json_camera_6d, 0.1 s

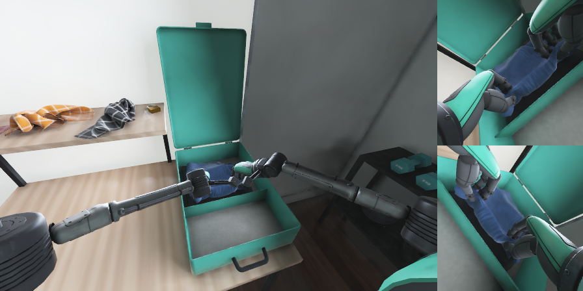R 84 161 687, -7 77 63, -64 -52 57, 4, tips 17 41 123, 21 61 126, 4 59 125, -13 54 122, -28 55 109. L -56 184 649, -4 77 64, 10 64 -76, 2, tips 17 -43 123, 21 -61 126, 5 -59 125, -13 -54 122, -27 -55 109. Base. Head -17 30. Camera 599, 2 -82 -57
{"right": {"position": [0.084, 0.161, 0.687], "rotation": [-0.765, 0.368, -0.529, -0.641, -0.518, 0.567], "gripper": 0.004, "thumb": [0.017, 0.041, 0.123], "index": [0.021, 0.061, 0.126], "middle": [0.004, 0.059, 0.125], "ring": [-0.013, 0.054, 0.122], "little": [-0.028, 0.055, 0.109]}, "left": {"position": [-0.056, 0.184, 0.649], "rotation": [0.994, -0.027, 0.101, 0.095, 0.639, -0.764], "gripper": 0.002, "thumb": [0.017, -0.043, 0.123], "index": [0.021, -0.061, 0.126], "middle": [0.005, -0.059, 0.125], "ring": [-0.013, -0.054, 0.122], "little": [-0.027, -0.055, 0.109]}, "base": [0.000, 0.000, 0.000], "head": [-0.296, 0.524]}

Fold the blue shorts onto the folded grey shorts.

{"right": {"position": [0.084, 0.162, 0.686], "rotation": [-0.764, 0.364, -0.532, -0.642, -0.503, 0.579], "gripper": 0.000, "thumb": [0.019, 0.066, 0.111], "index": [0.020, 0.043, 0.119], "middle": [0.005, 0.051, 0.122], "ring": [-0.013, 0.053, 0.121], "little": [-0.028, 0.055, 0.109]}, "left": {"position": [-0.056, 0.185, 0.648], "rotation": [0.995, -0.029, 0.100, 0.096, 0.628, -0.772], "gripper": 0.000, "thumb": [0.019, -0.065, 0.112], "index": [0.020, -0.043, 0.119], "middle": [0.005, -0.050, 0.121], "ring": [-0.012, -0.054, 0.122], "little": [-0.027, -0.055, 0.109]}, "base": [0.000, 0.000, 0.000], "head": [-0.296, 0.524]}
